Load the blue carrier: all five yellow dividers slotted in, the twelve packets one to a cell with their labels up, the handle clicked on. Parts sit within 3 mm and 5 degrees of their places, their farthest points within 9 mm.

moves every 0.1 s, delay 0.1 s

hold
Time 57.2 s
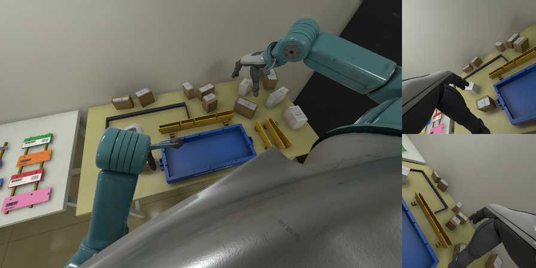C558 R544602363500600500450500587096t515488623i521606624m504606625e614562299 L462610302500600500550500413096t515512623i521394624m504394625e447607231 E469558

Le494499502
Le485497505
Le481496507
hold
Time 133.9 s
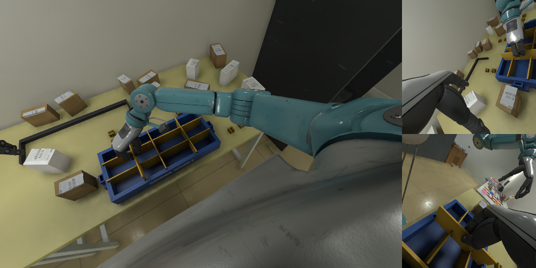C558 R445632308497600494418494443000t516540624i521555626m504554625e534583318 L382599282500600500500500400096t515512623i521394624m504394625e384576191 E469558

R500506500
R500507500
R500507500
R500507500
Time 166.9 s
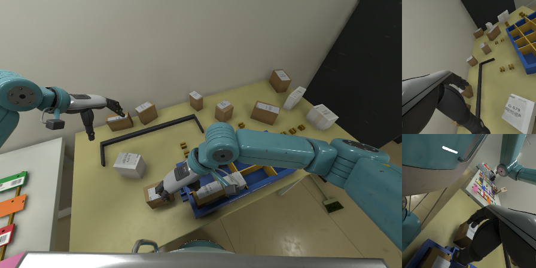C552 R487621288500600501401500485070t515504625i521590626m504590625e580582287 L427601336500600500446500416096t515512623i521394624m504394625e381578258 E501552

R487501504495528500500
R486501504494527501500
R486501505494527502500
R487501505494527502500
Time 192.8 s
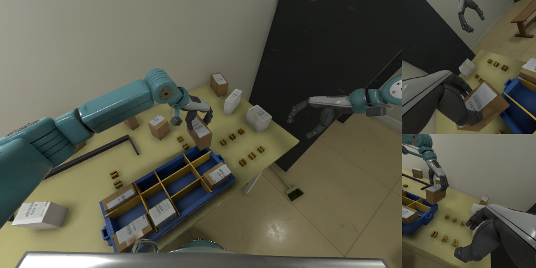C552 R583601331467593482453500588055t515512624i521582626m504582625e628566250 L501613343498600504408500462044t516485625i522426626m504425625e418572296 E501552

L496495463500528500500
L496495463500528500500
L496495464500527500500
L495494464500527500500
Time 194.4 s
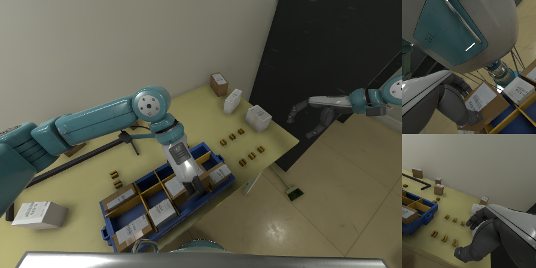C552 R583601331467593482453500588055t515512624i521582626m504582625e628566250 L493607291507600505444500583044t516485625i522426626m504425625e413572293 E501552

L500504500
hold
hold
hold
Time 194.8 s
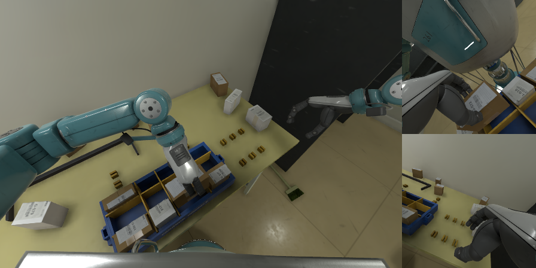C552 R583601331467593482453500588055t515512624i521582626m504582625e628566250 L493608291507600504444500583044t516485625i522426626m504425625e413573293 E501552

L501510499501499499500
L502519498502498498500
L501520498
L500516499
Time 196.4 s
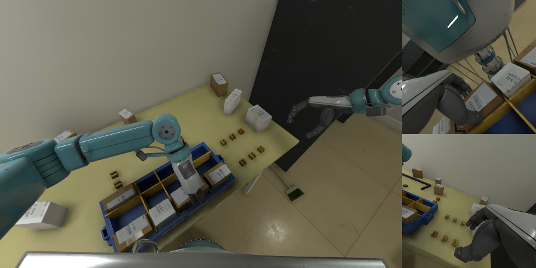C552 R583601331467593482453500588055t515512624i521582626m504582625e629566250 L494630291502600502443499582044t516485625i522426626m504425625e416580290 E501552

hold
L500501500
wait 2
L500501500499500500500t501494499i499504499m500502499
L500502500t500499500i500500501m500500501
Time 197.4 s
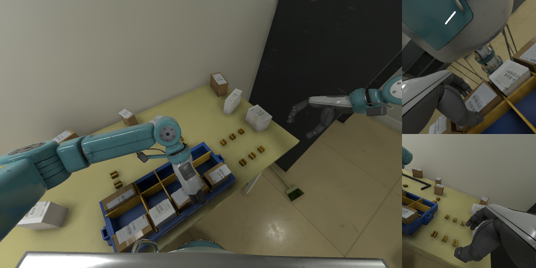C552 R583601331467593482453500588055t515512624i521582626m504582625e629566250 L494632291502600501443500582048t516487625i521424626m504424625e416581289 E501552

L499484500500499500500t500507500i500491500m500492500
L497471504501497500500t500505500
L486474516501491499500t500502500
L475484529501483498500
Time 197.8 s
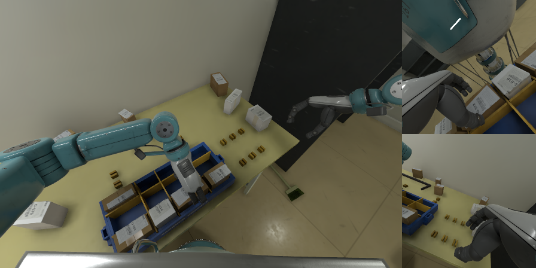C552 R583601331467593482453500588055t515512624i521582626m504582625e628566250 L493624293502600502440499580061t516492625i521416626m504416625e412577290 E501552

L468493536502479498500
L466499539502477498500
L466502540503476498500
L466503540503476499500
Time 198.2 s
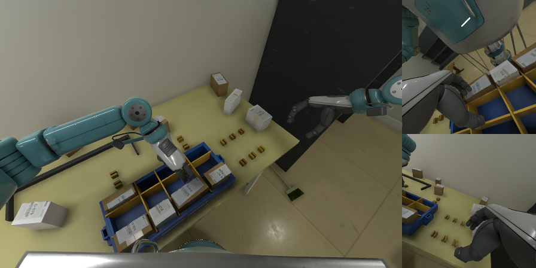C552 R583601331467593482453500588055t515512624i521582626m504582625e629566250 L480621309504600505418500557061t516492625i521415626m504415625e399574284 E501552

L466502539503477499500
L466502539503477499500
L466502539504477499500e485492490
L466503539504477500500e488492492
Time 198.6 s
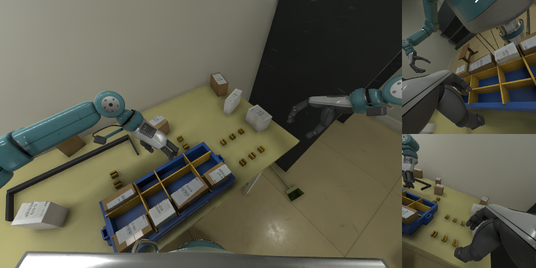C552 R583601331467593482453500588055t515512624i521582626m504582625e629566250 L465622326503599511403500525061t516492625i521415626m504415625e392571279 E501552

L467502540504477500500
L467502539504476500500
L467502539504476500500
L467502539503477501500
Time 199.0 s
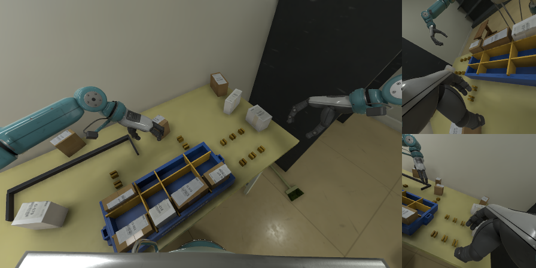C552 R583601331467593482453500588055t515512624i521582626m504582625e628566250 L451623344498599516401500490061t516492625i521415626m504415625e389570277 E501552

L467502540503477501500
L467502540504477502500
L467502540504476502500
L468502540504476502500
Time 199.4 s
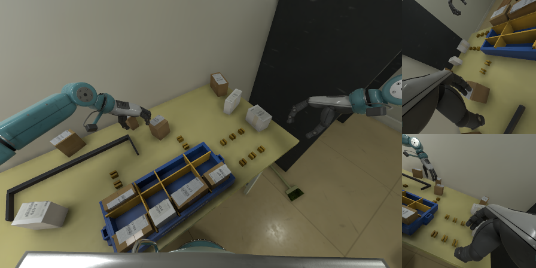C552 R583601331467593482453500588055t515512624i521582626m504582625e628566250 L436624361491598519410500456061t516492625i521415626m504415625e391570280 E501552

L468502539503477502500
L470502538503478502500
L475501532503481502500
L481501525502486502500
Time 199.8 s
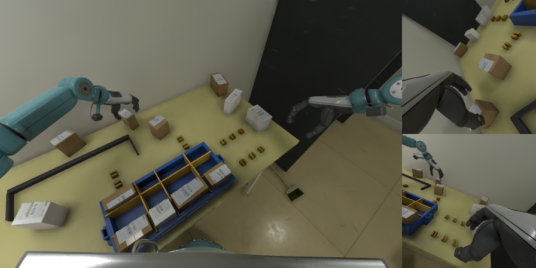C552 R583601331467593482453500588055t515512624i521582626m504582625e629566250 L422625378482597518430500429061t516492625i521415626m504415625e398569286 E501552

L490503514501493502500
L497505505
L501506500
L501505499
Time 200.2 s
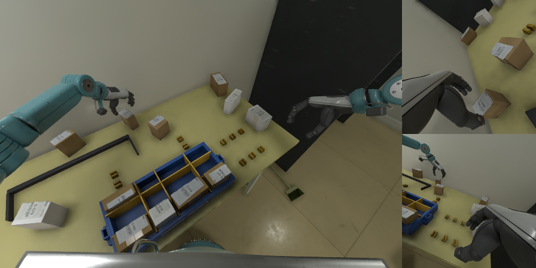C552 R583601331467593482453500588055t515512624i521582626m504582625e628566250 L418627383479596517437500422061t516492625i521415626m504415625e401569288 E501552

hold
hold
hold
L500509499t500495500i500503500m500505500
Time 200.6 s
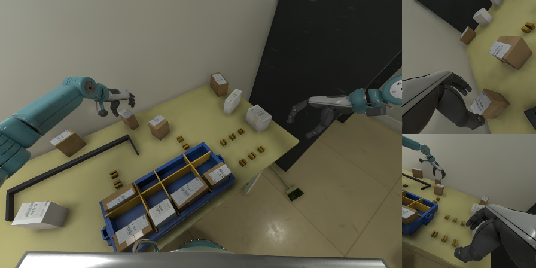C552 R583601331467593482453500588055t515512624i521582626m504582625e628566250 L419628383479596517437500423061t516492625i521415626m504415625e401570288 E501552

L501517498e503504500
L502518498i500504500m500505500
L501514500t499496500i500504500m500505500
L500510500t499496500i500504500m500505500
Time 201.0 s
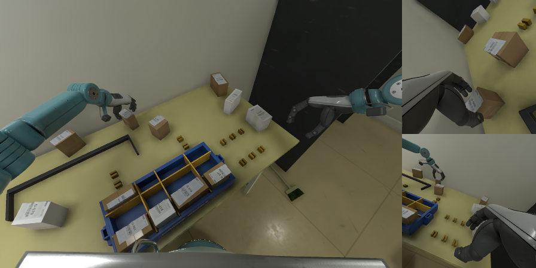C552 R583601331467593482453500588055t515512624i521582626m504582625e629566250 L419634382479596517437500423052t516487625i521419626m504421625e403572288 E501552

L500505500i500505500m500505500
L500502500t500496500i500505500m500505500
Lt500496500i500506500m500505500
Lt500495500i500506500m500505500
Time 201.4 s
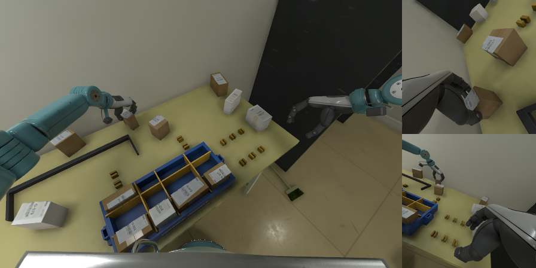C552 R583601331467593482453500588055t515512624i521582626m504582625e628566250 L419636382479596517437500423041t515482625i521425626m504427625e403572288 E501552

Lt500495500i500507500m500505500
Lt500500499i500507500m500501500
Lt500498499i500502499m500501499
Lt500493499i500503499m500502499
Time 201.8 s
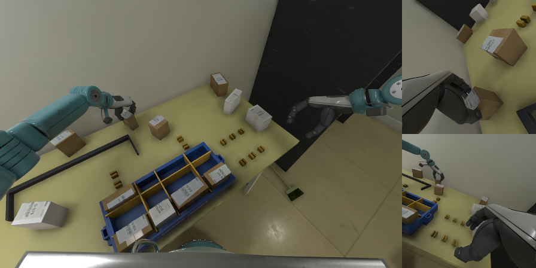C552 R583601331467593482453500588055t515512624i521582626m504582625e628566250 L419636382479596517437500423037t515482624i521431626m504430626e403572288 E501552

L500498500t501488498i500505498m500503499
L500489499500501500500t501487498i500507499m500504499
L501478497500502500500
L506473487500509499500
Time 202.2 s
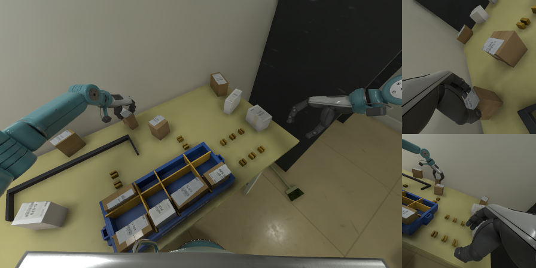C552 R583601331467593482453500588055t515512624i521582626m504582625e628566250 L419631382479596518436500424034t515479624i522430626m504430625e401571287 E501552

L513474475499517499500i499507498
L516482466498523499500
L518488462498526499500
L519491461498527499500
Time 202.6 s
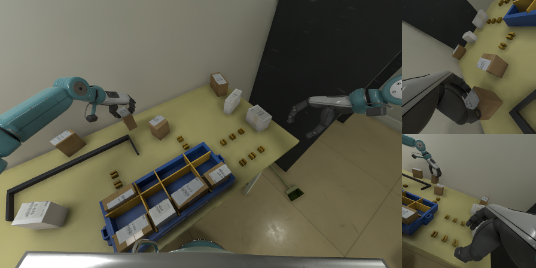C552 R583601331467593482453500588055t515512624i521582626m504582625e629566250 L426623369486597522416500447034t515480624i521430625m504430625e391569280 E501552

L520492460498527499500
L520492461498527498500e488495489
L519493461497527499500
L519492461497527499500
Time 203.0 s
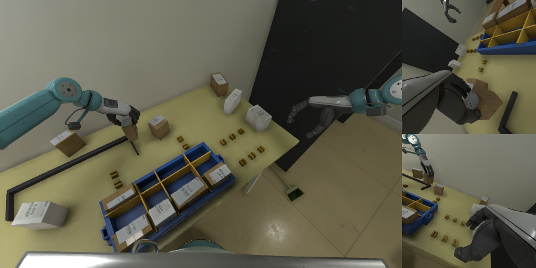C552 R583601331467593482453500588055t515512624i521582626m504582625e629566250 L434619352496597523401500483034t515480624i521430625m504430625e385567275 E501552

L519492461497527499500
L520492461498527500500
L520492461498527500500
L520492462497527500500
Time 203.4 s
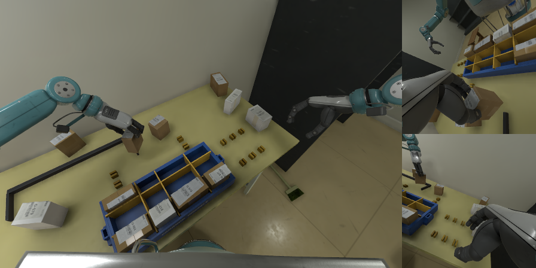C552 R583601331467593482453500588055t515512624i521582626m504582625e629566250 L442616335504598520403499523034t515480624i521430625m504430625e384566273 E501552

L520492462497527500500
L520492462497528501500
L519492462498527501500
L519492462498526501500e505498507
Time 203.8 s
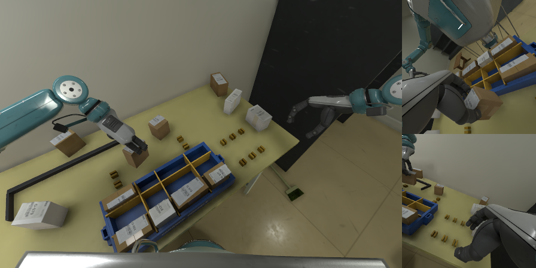C552 R583601331467593482453500588055t515512624i521582626m504582625e628566250 L450612318510599514419499559034t515480624i521430625m504430625e385566274 E501552

L519493464498525501500e506499509
L516494470498521501500
L512496477498516501500
L507500488499509500500
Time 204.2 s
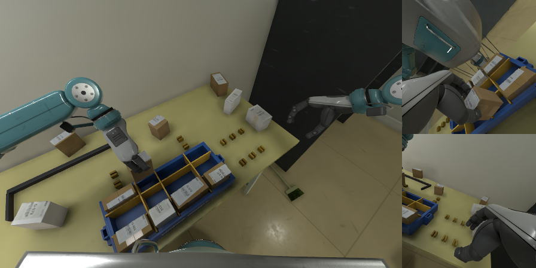C552 R583601331467593482453500588055t515512624i521582626m504582625e628566250 L457610305511599509442500581034t515480624i521430625m504430625e387566277 E501552

L502504496
L500505500
L500504500
L500502500
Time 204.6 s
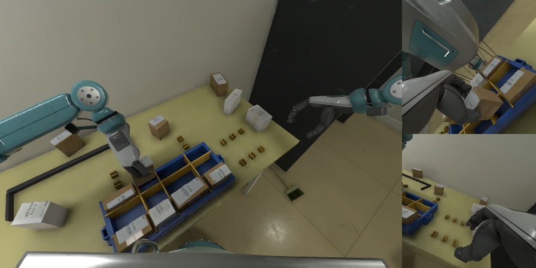C552 R583600331467593482453500588055t515512624i521582626m504582625e629566250 L458612304512599508444500583034t515480624i521430625m504430625e388567277 E501552

hold
hold
hold
L499508500500501500500
L498515500
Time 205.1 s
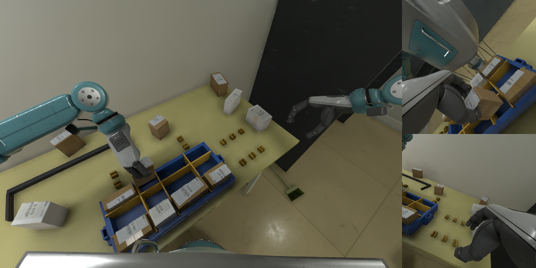C552 R583601331467593482453500588055t515512624i521582626m504582625e628566250 L457613304512599508444500583034t515480624i521430625m504430625e388568277 E501552

L498517500500501500500
L499515500
L500511499
L501506499
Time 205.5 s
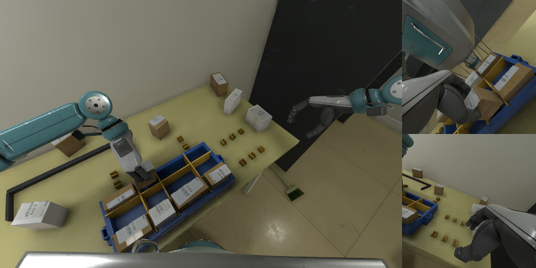C552 R583601331467593482453500588055t515512624i521582626m504582625e629566250 L457619304512599508445500583034t515480624i521430625m504430625e388570276 E501552

L505504500t499489498m500504499
L507504500501500500500
L503506499502500498500
L497509497503500496500
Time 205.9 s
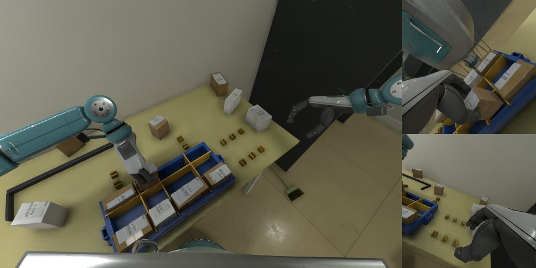C552 R583601331467593482453500588055t515512624i521582626m504582625e628566250 L459622303513599509445500584034t514479624i521431625m504430625e389572276 E501552

L493515496504500493500
L492521496505500492500
L494521497505500494500
L497517498503500497500
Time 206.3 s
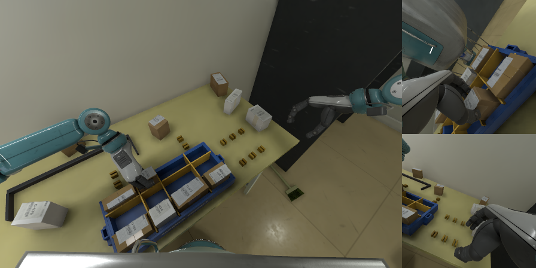C552 R583600331467593482453500588055t515512624i521582626m504582625e629566250 L456629302523596515445500583034t514479624i521431625m504430625e385573269 E501552

L499513499
L500510500t502489498m501505498
L500505500
hold
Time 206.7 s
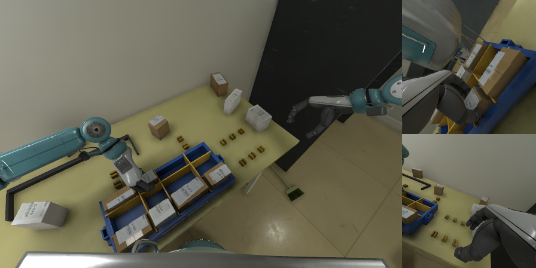C552 R583601331467593482453500588055t515512624i521582626m504582625e629566250 L456634302524596516445500584034t515480624i521431625m504430625e385575268 E501552

hold
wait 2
Rt500494500i500506500m500506500 L500501500t500494499i500503499m500502499
Rt500488500i500511500m500511500 L500502500t500499500i500500501m500501500
Rt500484500i500516499m500516500 Lt500501500i500499500m500499500
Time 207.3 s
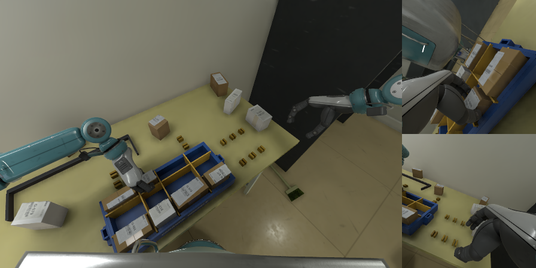C552 R583601331467593482453500588061t515509624i521585626m504585626e629566250 L456634302524596516445500583035t515480624i521430625m504430625e385575268 E501552

Rt500483499i500514500m500517500 Lt500502500i500498500m500498500
Rt500487498i500510499m500514499 Lt500502500m500497500
Rt500492499i500507499 L500498500t500503500i500497500m500497500
Ri500504499m500503500 L499484501500499500500t500503500i500495500m500495500
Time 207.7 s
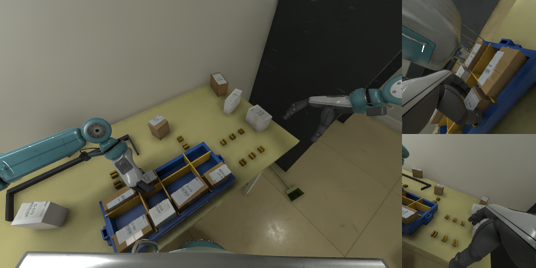C552 R583601331467593482453500588096t515490623i521602625m504605625e629566250 L456634302524596516445500583040t515482624i521428625m504428625e385575268 E501552

L497470503500496500500t500501500i500495500
L491467508501488503500m500497500
R499501502500500499500 L484472513501480505500e485478492
R496507513502500496500 L480479517500475506500
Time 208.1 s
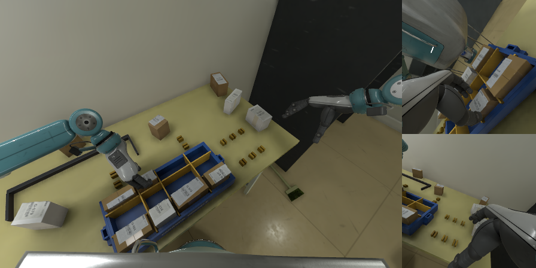C552 R583601331467593482453500588096t515488623i521606624m504606625e628566251 L453623305518596520435497576046t515484624i521423625m504423625e380568267 E501552

R493513526505499492500 L479485518500474507500
R491518537507499488500 L480488519499474507500
R489520543508499485500 L480488519499474507500
R488522545509500485500 L479488518498473507500
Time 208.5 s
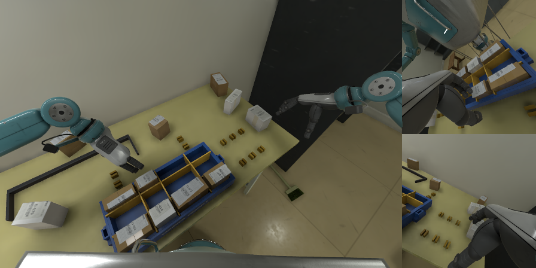C552 R580607344480597489452500588096t515488623i521606624m504606626e620571262 L444616313500597522412490546046t515484624i521423625m504423625e376562264 E501552

R488522545509500485500 L479488518497473506500
R489522545510499485500 L479488519497474506500
R489522545510499485500 L479488520497474506500
R488523544509499485500 L479489520496474505500
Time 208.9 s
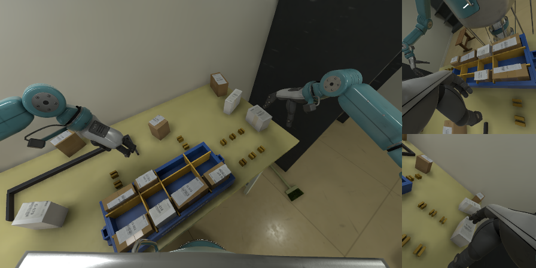C552 R576617363502600501451500587096t515488623i521606624m504606626e607574276 L434611321483597515402481509046t515484624i521423625m504423625e375559263 E501552

R488522542509499485500 L479488520495474505500
R491518536508500488500 L479488520494473505500
R494514527507500491500 L478488520494473504500
R497511515 L478488520494474503500
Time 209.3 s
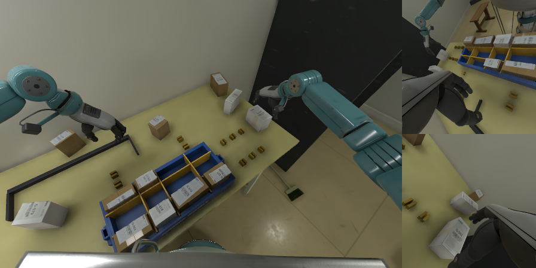C552 R573625380521597511451501587096t515488623i521606624m504606626e593574286 L425606329473596498408473472046t515484624i521423625m504423625e377557267 E501552

R499508505502500498500 L479489519495476503500
R500506501 L483491516495479503500
R501505499 L487493512496484502500e503494508
L492496506498491501500
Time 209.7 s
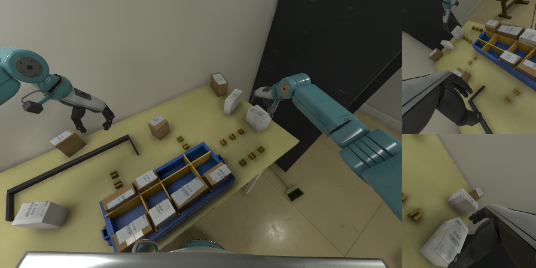C552 R573628383524596514450500587096t515488623i521606624m504606626e591575287 L416602336473594481423467445046t515484624i521423625m504423625e379556271 E501552

R500501500
L500500500
hold
hold
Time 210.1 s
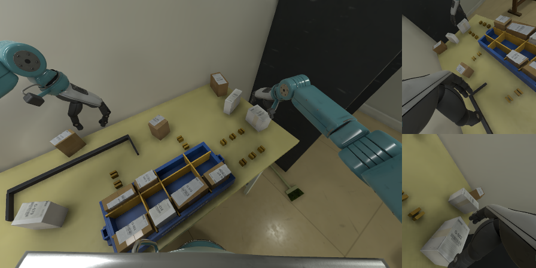C552 R573629383524596514450500587096t515488623i521606624m504606626e591575287 L415601337473594479426466442046t515484624i521423625m504423625e379555271 E501552

hold
R500499499
hold
R500500499
hold
